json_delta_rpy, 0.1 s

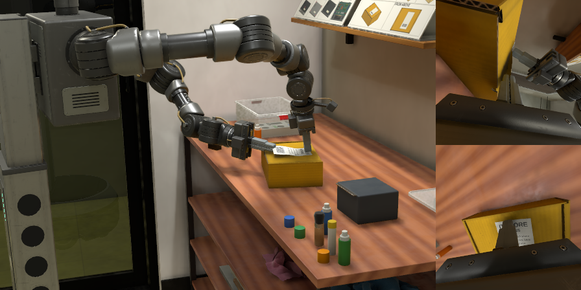R 688 -198 870, 22 17 -96, -36 -90 -24, 0. L 593 -145 870, 60 -79 -14, 9 -11 99, 0. Base. Camera -284 -1863 1406, 37 89 -26, 92 -39 -3

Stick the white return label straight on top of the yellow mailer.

{}
